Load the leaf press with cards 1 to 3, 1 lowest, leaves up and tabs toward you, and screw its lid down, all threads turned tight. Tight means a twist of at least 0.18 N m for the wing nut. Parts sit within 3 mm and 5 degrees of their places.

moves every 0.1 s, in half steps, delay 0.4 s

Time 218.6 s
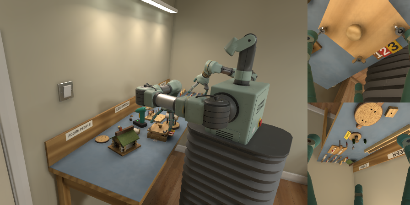C518 R591585614480579558411460523140t500422647i567539647m432539647e671554583 L527624526480596480565528571142t500589644i571459646m429459647e497565480

L506498498t500485505
L509498507t500484506
L514498512t500485505
L514498513t500487504
L510498509t500490503
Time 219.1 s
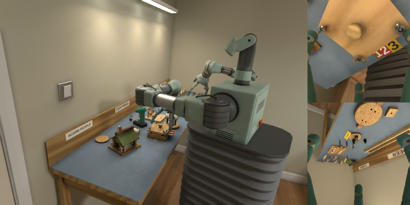C518 R591585614480579558411460523140t500422647i567539647m432539647e671554583 L527624525481596480564527571142t500587644i571459646m429459647e497565480

Lt500494502
L498498494t500497501
L494498487t500499500
L490498482t500501500
L489498479t500501500
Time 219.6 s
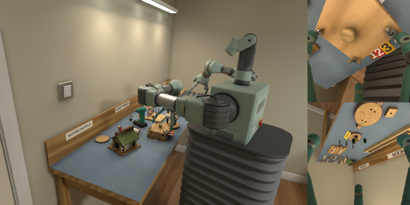C518 R591585614480579558411460523140t500422647i567539647m432539647e671554583 L529624528481596480565528571142t500575649i571459646m429459647e500565483

L489498479t500501500
L491500478
L491500478
L490500476t500493502
L486500478t500490503
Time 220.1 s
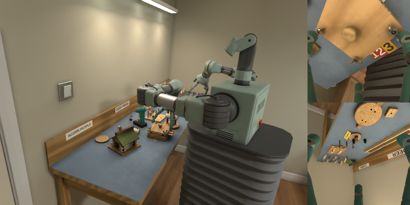C518 R591585614480579558411460523140t500422647i567539647m432539647e671554583 L528624527481596480565528571142t500580647i571459646m429459647e498565482

L485500480t500487505
L488498483t500484506
Lt500481507
L493498488t500478508
Lt500476509
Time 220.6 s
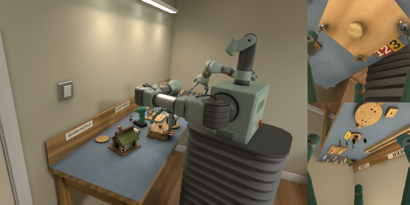C518 R591585614480579558411460523140t500422647i567539647m432539647e671554583 L526624524481596480565527571142t500591643i571459646m429459647e496565479

Lt500474509
Lt500472509
Lt500471509
Lt500470509
Lt500469509
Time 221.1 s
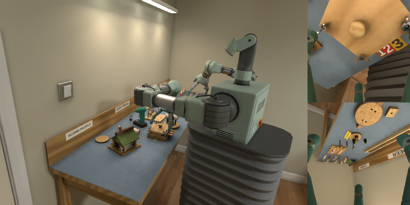C518 R591585614480579558411460523140t500422647i567539647m432539647e671554583 L526624524481596480565527571142t500591642i571459646m429459647e495565478

Lt500468509
Lt500467509
Lt500466509
Lt500465509
Lt500464509
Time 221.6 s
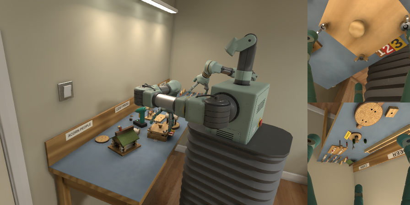C518 R591585614480579558411460523140t500422647i567539647m432539647e671554583 L526624524481596481565527571142t500589644i571459646m429459647e495565478

L486500487
L482500488t500465508
L479500487t500465507
hold
Lt500464507
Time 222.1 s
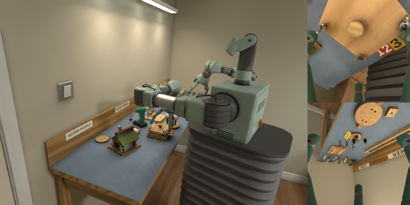C518 R591585614480579558411460523140t500422647i567539647m432539647e671554583 L527624524482596481565526571142t500586645i571459646m429459647e495565478

L482500488
Lt500464507
Lt500463506
hold
hold
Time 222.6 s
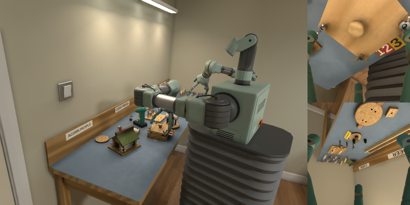C518 R591585614480579558411460523140t500422647i567539647m432539647e671554583 L526624524482597481566526570142t500584646i571459646m429459647e494566477

hold
Lt500465506
hold
L483500490t500466506
L496498495t500467506
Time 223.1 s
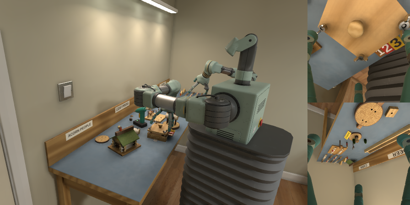C518 R591585614480579558411460523140t500422647i567539647m432539647e671554583 L526624524483597481567526570142t500583646i571459646m429459647e494566477

L506492499498496505500
L509470501500494504500t500469506
L506452499500488504500
L497452499505476507500t500480503e506458508
L503470501509464505500t500517497
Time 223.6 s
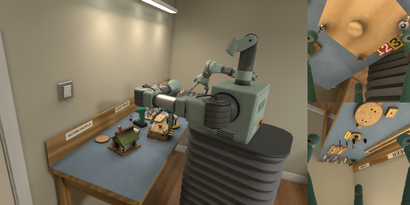C518 R591585614480579558411460523140t500422647i567539647m432539647e671554583 L527624524482597481567526570142t500578648i571459646m429459647e495565478

L501488502513456505500t500527495
L501494502513452505500t500525494
L498494501513452505500t500514496
L497492499513454505500
L497492499513454505500
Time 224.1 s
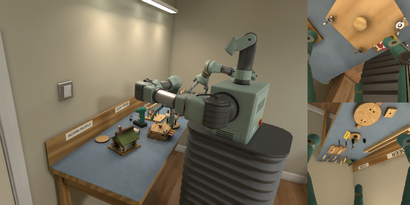C518 R590585614480579558411460523140t500422647i567539647m432539647e671553583 L528617524483597481555526580135t500562652i571459646m429459647e496559480

L497494499513454505500
L497492499513452505500
L497494499513454505500
L499494498515454504500
L500494500515454504500
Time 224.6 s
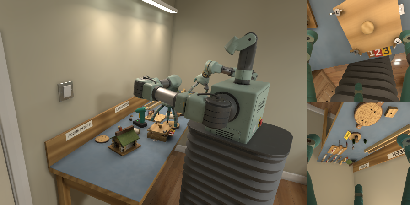C518 R591585614480579558411460523140t500422647i567539647m432539647e671553583 L528616526485598485523519596142t500582647i571459646m429459647e495555478

L500492500515454504500
L497492499513454505500
L497494499512454503500
L497494499512452503500
L499494498512452502500
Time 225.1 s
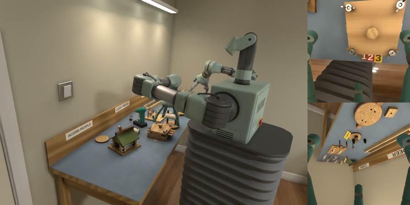C518 R591585614480579558411460523140t500422647i567539647m432539647e671553583 L527616526485598490487509599142t500582647i571459646m429459647e494551476

L497494499512452502500
L497496499511454500500
L498498501513454499500
L497498499512454497500e495498493
L497496499512452497500
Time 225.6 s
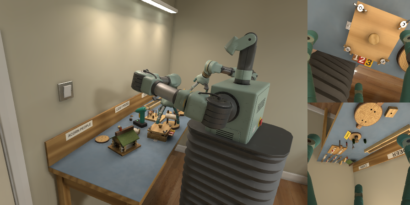C518 R591585614480579558411460523140t500422647i567539647m432539647e671553583 L527615527486599493454499589142t500582647i571459646m429459647e493546475

L497496499510452498500
L497496499510452498500
L500498500510454498500
L500498500512454497500
L499498498512454497500
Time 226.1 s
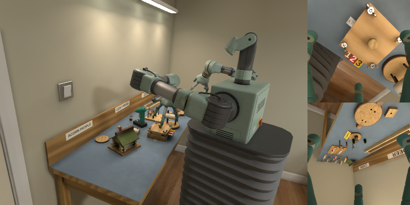C518 R591585614480579558411460523140t500422647i567539647m432539647e671553583 L526615527489599497426493567142t500582647i571459646m429459647e492544473

L497498499510456498500
L499498498507470497500
L499498498504484498500
hold
hold
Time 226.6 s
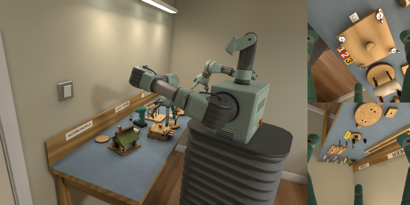C518 R591585614480579558411460523140t500422647i567539647m432539647e671553583 L526615528491600502407491536142t500582647i571459646m429459647e491541471

hold
L501498497504486498500
L499498498508470499500
L499496498510456498500
L497496499510452498500
L497496499510452498500
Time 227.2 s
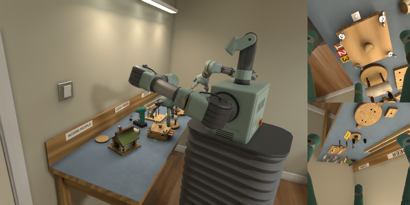C518 R591585614480579558411460523140t500422647i567539647m432539647e671553583 L526615528491600503404491526142t500582647i571459646m429459647e491540471

L497498499512452497500
L499498498512452497500
L500498500511452495500
L500498500508454494500
L498500501508454492500
